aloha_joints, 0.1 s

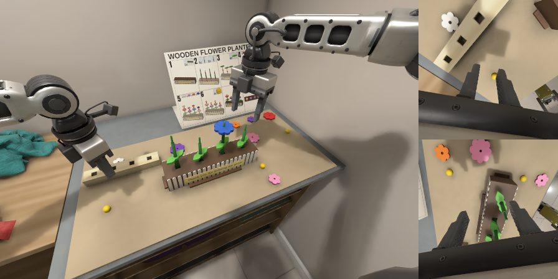R joints 106 40 -106 84 -74 86 -82, 504 -216 998, -3 5 -100, -84 -55 0, 68. L joints 101 46 -108 107 94 -78 8, 430 188 931, 0 0 -100, -78 -63 0, 29. Torso joints 408. Base. Head -13 44. Camera 120 -18 1285, 70 -16 -69, -22 -98 0
[1.758, 0.794, -1.882, 1.861, 1.647, -1.364, 0.148, 0.26, 1.849, 0.705, -1.848, 1.459, -1.292, 1.493, -1.435, 0.62, 0.408, 0.000, 0.000, 0.000, -0.221, 0.767]

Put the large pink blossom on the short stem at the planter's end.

[1.757, 0.794, -1.882, 1.860, 1.646, -1.363, 0.148, 0.26, 1.761, 0.716, -1.857, 1.282, -1.289, 1.465, -1.641, 0.62, 0.409, 0.000, 0.000, 0.000, -0.222, 0.766]
